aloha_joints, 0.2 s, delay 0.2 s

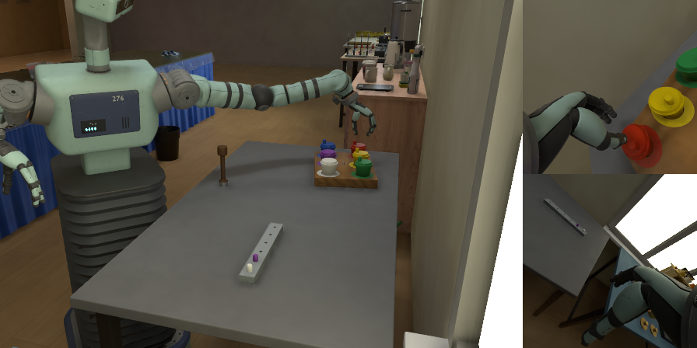R joints 56 72 -22 116 107 -91 43, 511 -236 215, 0 0 -100, 82 57 0, 81, tips 13 -10 103, 18 89 104, 3 90 105. L joints -10 74 63 42 85 -81 3, 203 871 129, 0 0 -100, -66 -75 1, 29, tips 15 -19 105, 21 -60 105, 5 -60 105. Torso joints 187. Base. Camera 1475 -204 575, -83 43 -35, 46 89 0
[-0.181, 1.284, 1.094, 0.730, 1.476, -1.421, 0.053, 0.36, 0.015, -0.019, 0.105, 0.021, -0.060, 0.105, 0.005, -0.060, 0.105, 0.973, 1.259, -0.379, 2.017, 1.870, -1.596, 0.753, 1.00, 0.013, -0.010, 0.103, 0.018, 0.089, 0.104, 0.003, 0.090, 0.105, 0.187, 0.000, 0.000, 0.000]

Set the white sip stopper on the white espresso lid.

[-0.291, 1.158, 1.068, 1.189, 1.468, -1.519, 0.430, 0.35, 0.013, -0.019, 0.104, 0.020, -0.061, 0.105, 0.005, -0.061, 0.105, 0.973, 1.257, -0.380, 2.016, 1.869, -1.597, 0.752, 1.00, 0.013, -0.010, 0.103, 0.018, 0.089, 0.104, 0.003, 0.090, 0.105, 0.187, 0.000, 0.000, 0.000]
